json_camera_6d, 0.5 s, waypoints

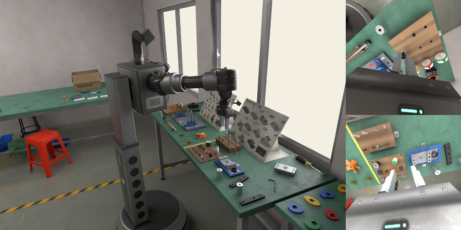R 307 65 1416, 7 93 36, 35 32 -88, 41. L -48 -155 2221, 7 93 37, 43 -36 83, 12. Base. Camera 810, -7 -93 -36
{"right": {"position": [0.307, 0.065, 1.416], "rotation": [0.933, -0.188, 0.307, 0.353, 0.315, -0.881], "gripper": 0.041}, "left": {"position": [-0.048, -0.155, 2.221], "rotation": [-0.898, -0.101, 0.427, 0.434, -0.358, 0.827], "gripper": 0.012}, "base": [0.000, 0.000, 0.000]}

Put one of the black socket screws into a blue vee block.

{"right": {"position": [0.307, 0.065, 1.416], "rotation": [0.933, -0.188, 0.307, 0.353, 0.316, -0.881], "gripper": 0.041}, "left": {"position": [0.005, -0.113, 2.112], "rotation": [-0.985, 0.121, -0.126, -0.161, -0.348, 0.924], "gripper": 0.000}, "base": [0.000, 0.000, 0.000]}
